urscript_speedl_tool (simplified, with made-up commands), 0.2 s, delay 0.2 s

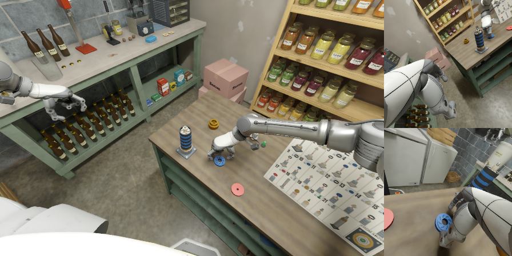R 131 675 385, 0 99 -14, -100 0 2, 41, tips 13 12 129, 17 90 131, 7 47 80, -11 43 71. L -465 455 456, 5 100 -6, -73 0 -69, 37, tips 13 -14 128, 16 -88 129, 7 -47 80, -11 -43 71. Base. Camera 708, 0 76 65, 100 0 0

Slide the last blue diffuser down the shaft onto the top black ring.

right: speedl(in_tool([-0.008, -0.008, 0.054, 0.00, 0.00, 0.00]), a=5)
right: rq_move(155)
right: set_thumb([0.000, 0.000, 0.000])
right: set_index([0.000, 0.000, 0.000])
right: set_middle([0.000, 0.000, 0.000])
right: set_ring([0.000, 0.000, 0.000])
left: speedl(in_tool([0.000, 0.000, 0.000, 0.00, 0.00, 0.00]), a=5)
left: rq_move(163)
left: set_thumb([0.000, 0.000, 0.000])
left: set_index([0.000, 0.000, 0.000])
left: set_middle([0.000, 0.000, 0.000])
left: set_ring([0.000, 0.000, 0.000])
set_base([0.000, 0.000, 0.00])
